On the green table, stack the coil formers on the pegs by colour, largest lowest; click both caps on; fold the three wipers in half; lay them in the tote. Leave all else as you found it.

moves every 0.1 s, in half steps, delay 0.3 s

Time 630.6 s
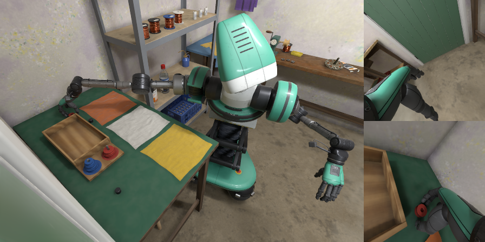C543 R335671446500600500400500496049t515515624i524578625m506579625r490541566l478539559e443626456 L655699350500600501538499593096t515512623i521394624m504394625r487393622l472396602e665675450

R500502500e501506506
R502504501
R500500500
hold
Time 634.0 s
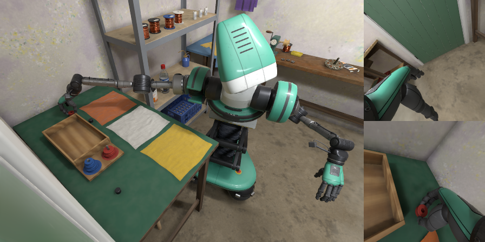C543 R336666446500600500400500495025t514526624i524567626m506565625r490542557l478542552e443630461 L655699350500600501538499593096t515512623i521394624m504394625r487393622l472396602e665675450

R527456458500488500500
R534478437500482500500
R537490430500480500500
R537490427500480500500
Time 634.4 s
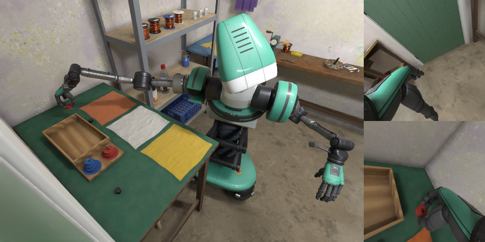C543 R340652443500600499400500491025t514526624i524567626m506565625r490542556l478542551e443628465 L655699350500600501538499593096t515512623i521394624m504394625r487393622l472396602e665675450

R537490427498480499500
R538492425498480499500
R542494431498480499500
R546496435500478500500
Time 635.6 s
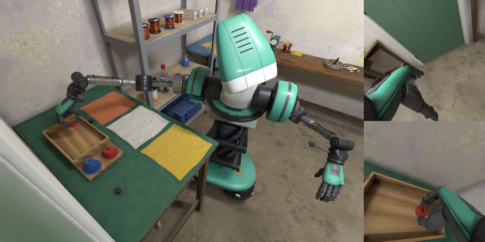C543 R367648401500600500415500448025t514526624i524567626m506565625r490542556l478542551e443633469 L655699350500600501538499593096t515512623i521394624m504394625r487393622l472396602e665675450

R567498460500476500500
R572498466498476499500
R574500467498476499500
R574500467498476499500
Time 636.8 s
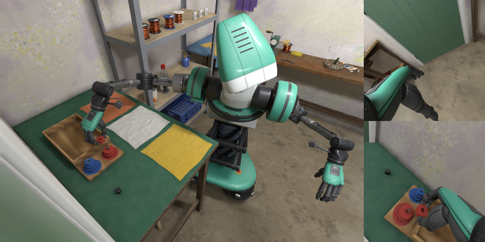C543 R409648377500600500450500413025t514526624i524567626m506565625r490542556l478542551e444632473 L655699350500600501538499593096t515512623i521394624m504394625r487393622l472396602e665675450

hold
hold
hold
R500500500
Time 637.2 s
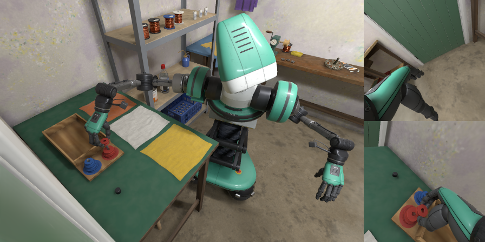C543 R413649375500600500454500411025t514526624i524567626m506565625r490542556l478542551e444633473 L655699350500600501538499593096t515512623i521394624m504394625r487393622l472396602e665675450

R500504500
R503508500
R503510500
R500508500
R500506500
R500504500
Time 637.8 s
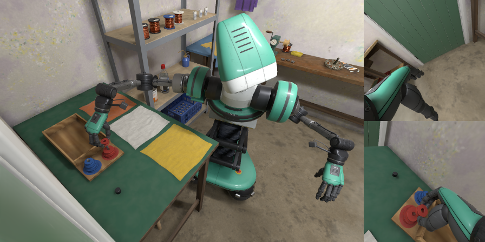C543 R413649375500600500454500411025t514526624i524567626m506565625r490542556l478542551e444633473 L655699350500600501538499593096t515512623i521394624m504394625r487393622l472396602e665675450

R500506500
R500506500
R502506501
R502506501
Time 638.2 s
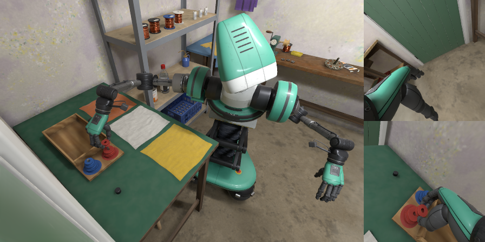C543 R413651375500600500454500411025t514526624i524567626m506565625r490542556l478542551e444633474 L655699350500600501538499593096t515512623i521394624m504394625r487393622l472396602e665675450

R500506500
R500506500
R500506500
R500506500
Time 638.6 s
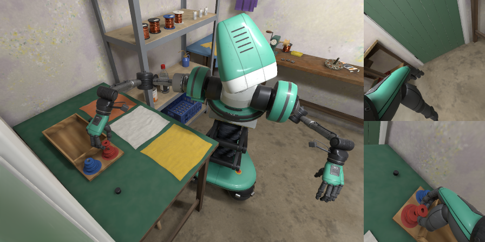C543 R413652375500600500454500411025t514526624i524567626m506565625r490542556l478542551e444632474 L655699350500600501538499593096t515512623i521394624m504394625r487393622l472396602e665675450

R500506500
R500506500
R500508500
R500508500
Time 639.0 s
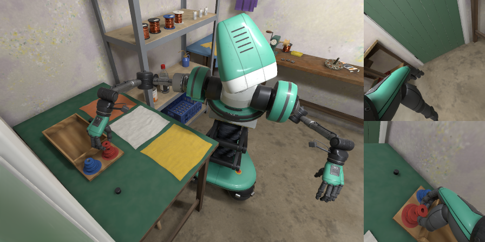C543 R413654375500600500454500411025t514526624i524567626m506565625r490542556l478542551e444632475 L655699350500600501538499593096t515512623i521394624m504394625r487393622l472396602e665675450

R502508501
R502508501
R500508500
R500510500
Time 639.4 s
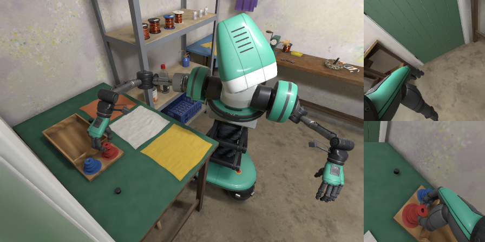C543 R413656375500600500454500411025t514526624i524567626m506565625r490542556l478542551e445632475 L655699350500600501538499593096t515512623i521394624m504394625r487393622l472396602e665675450

R500510500
R499508502
R500506500
R500504500
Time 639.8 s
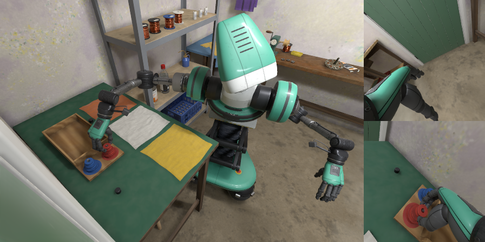C543 R413657375500600500454500411025t514526624i524567626m506565625r490542556l478542551e445631476 L655699350500600501538499593096t515512623i521394624m504394625r487393622l472396602e665675450

R500504500
R500504500
R502504501t503523493i498485496r500501499
R502504501
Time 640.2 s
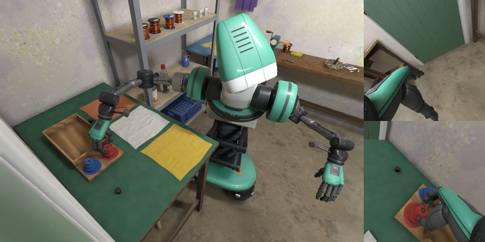C543 R413659375500600500454500411025t514526624i524567626m506565625r490542556l478542551e445631477 L655699350500600501538499593096t515512623i521394624m504394625r487393622l472396602e665675450

R500506500
R500500500500500500500
hold
hold
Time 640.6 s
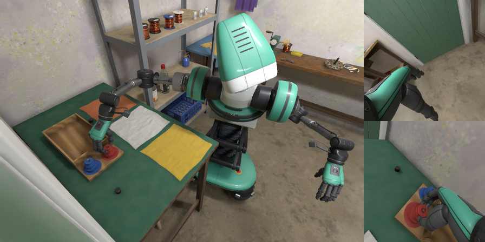C543 R413659375500600499454499411025t514526624i524567626m506565625r490543556l478542551e445631477 L655699350500600501538499593096t515512623i521394624m504394625r487393622l472396602e665675450

hold
hold
hold
Rt503521494i498487496m500492497
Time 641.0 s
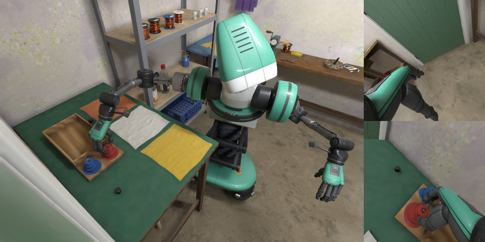C543 R413659375500600499454499411025t514526624i524567626m506565625r490543556l478542551e445631477 L655699350500600501538499593096t515512623i521394624m504394625r487393622l472396602e665675450

R500500500501500498500t501510498i499494499m500496499
Rt500499500i500501500m500501500
hold
Rt500499500i500502500m500502500
Rt500498500i500502500m500502500
Rt500497500i500504500m500504500
Rt501496500i500505500m500505500r500498504l501498502
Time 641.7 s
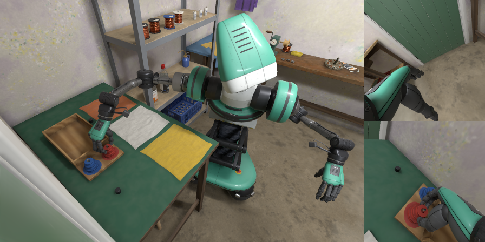C543 R413659375500600500454500411030t514523625i524569626m506567625r490543556l478542551e445631477 L655699350500600501538499593096t515512623i521394624m504394625r487393622l472396602e665675450

Rt501498500i500503499l500499503
Rm501503500r500498507l501498506
Rl500499504
Rr500500504l500500503
Rr500500502l500500502
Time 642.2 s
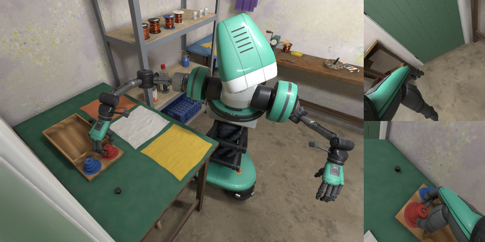C543 R413660375500600500454500411038t515520625i524574626m506572625r490541559l478540553e445631477 L655699350500600501538499593096t515512623i521394624m504394625r487393622l472396602e665675450

Rr500500502
Rr500500502
Rl501500501
hold
Rt500502500m500499500
